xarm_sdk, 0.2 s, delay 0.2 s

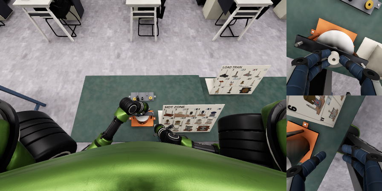R 160 -104 181, 0 0 -100, -87 -49 0, 33, tips 0 -26 146, 12 24 146, -12 24 147. L 299 7 196, 1 -1 -100, 29 -96 1, 15, tips 0 17 145, 12 -15 147, -12 -14 146. Base. Head 0 66. Camera 90 -1 968, 41 0 -91, 0 -100 0
right.set_servo_cartesian([159.9, -103.7, 180.9, -180.0, -0.3, -60.6])
right.set_gripper_position(222)
right.move_thumb(0.0, -25.8, 145.8)
right.move_index(11.5, 24.0, 146.1)
right.move_middle(-11.5, 24.4, 146.8)
left.set_servo_cartesian([299.5, 6.5, 196.4, 179.2, -0.4, 16.7])
left.set_gripper_position(101)
left.move_thumb(0.0, 17.4, 145.2)
left.move_index(11.5, -15.1, 146.6)
left.move_middle(-11.5, -14.3, 146.3)
base.move(0.0, 0.0, 0.0)
head.move(-0.1, 65.8)

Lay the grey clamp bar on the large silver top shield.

right.set_servo_cartesian([160.0, -103.7, 180.9, -180.0, -0.3, -60.6])
right.set_gripper_position(221)
right.move_thumb(0.0, -25.7, 145.8)
right.move_index(11.5, 23.2, 146.0)
right.move_middle(-11.5, 24.3, 146.9)
left.set_servo_cartesian([299.3, 6.6, 186.2, 179.1, -0.4, 16.7])
left.set_gripper_position(1)
left.move_thumb(0.0, 8.6, 142.3)
left.move_index(11.5, -7.0, 143.6)
left.move_middle(-11.5, -8.7, 144.5)
base.move(0.1, 0.2, 0.0)
